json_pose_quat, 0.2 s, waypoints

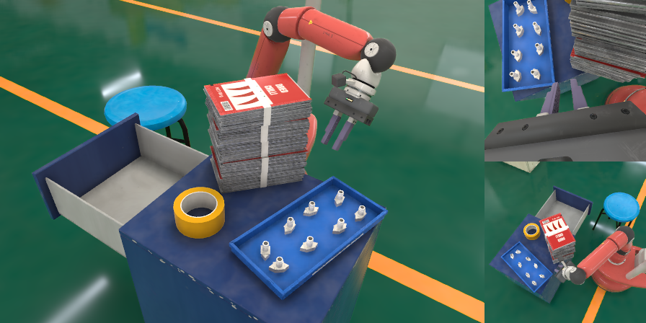R 467 333 97, 51 -27 -82, -43 -90 3, 22. Camera 1267 399 652, -74 -27 -62, -35 94 0
{"arm": {"position": [0.467, 0.333, 0.097], "rotation": [0.080, 0.931, -0.208, 0.290], "gripper": 0.022}}

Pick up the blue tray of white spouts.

{"arm": {"position": [0.512, 0.338, 0.079], "rotation": [0.092, 0.908, -0.227, 0.340]}}
